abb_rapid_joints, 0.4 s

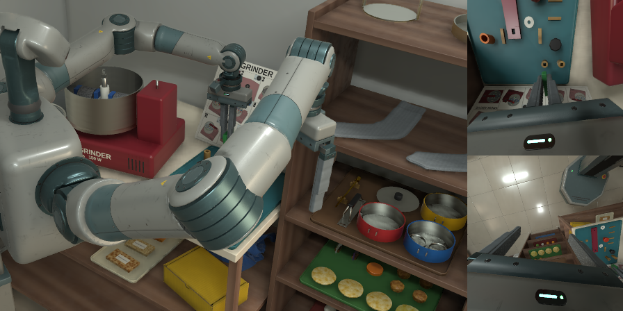R joints -1 121 29 108 -51 102 -149, 401 -451 385, 0 0 -100, 0 100 0, 128. L joints 102 25 -104 78 -77 83 -99, 702 141 109, 0 -1 -100, -49 87 -1, 11. Torso joints 625. Base. Camera -260 -1080 1012, 54 66 -53, 80 -60 7
T_ROB_R: MoveAbsJ [-1.5,121.4,28.9,108.2,-50.9,101.9,-148.8], vmax, fine, tool0;
T_ROB_R: g_MoveTo 128.0;
T_ROB_L: MoveAbsJ [102.3,24.6,-103.7,78.3,-76.9,83.4,-98.7], vmax, fine, tool0;
T_ROB_L: g_MoveTo 10.7;
Set_torso [624.9];
Set_base [0.0,0.0,0.0];

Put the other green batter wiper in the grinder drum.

T_ROB_R: MoveAbsJ [-1.3,121.4,28.9,108.4,-50.9,102.0,-148.7], vmax, fine, tool0;
T_ROB_L: MoveAbsJ [107.0,28.9,-103.3,84.2,-74.3,86.2,-96.8], vmax, fine, tool0;
T_ROB_L: g_MoveTo 0.0;
Set_base [0.1,0.0,0.0];
